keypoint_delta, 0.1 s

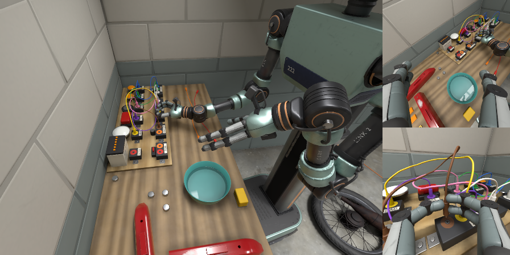R -170 621 823, -96 9 27, 27 -6 96, 4, tips 0 -12 129, 12 8 130, -12 10 131. L 84 348 367, -71 61 35, 57 22 79, 126, tips 0 75 145, 12 -74 147, -12 -74 147. Base. Camera 710, 2 67 74, 100 -2 0

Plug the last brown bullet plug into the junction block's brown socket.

R500501500501499505499500496t500513491i500491494m500488493 L500500500 B500500500
